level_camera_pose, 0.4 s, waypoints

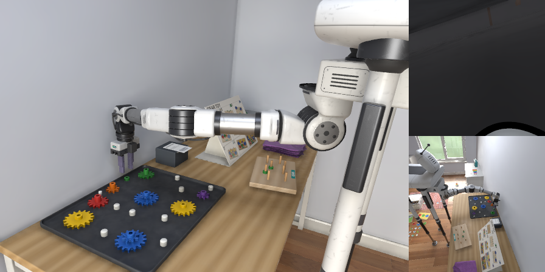R -287 495 1030, 0 100 0, 49 0 87, 36. Base. Camera 553, 2 32 95, 100 -5 0
R428624507500600500549500587036 B500500500

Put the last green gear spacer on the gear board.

R428634507
